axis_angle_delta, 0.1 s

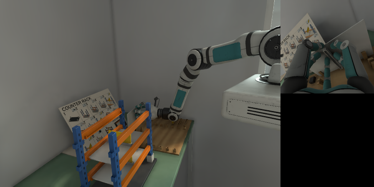R 823 -81 931, 93 36 -2, -2 0 -100, 40, tips 0 -28 146, 26 -9 147, 17 23 147, -16 22 146, -27 -9 146. Base. Camera -13 699 1368, 69 -67 -26, -71 -71 -5

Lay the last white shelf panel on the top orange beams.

position: 0.0 0.0 0.0; gripper: 3.1; thumb: 0.0 0.5 0.0; index: -0.5 0.2 0.0; middle: -0.2 -0.3 0.0; ring: 0.3 -0.4 0.0; little: 0.3 0.1 0.0
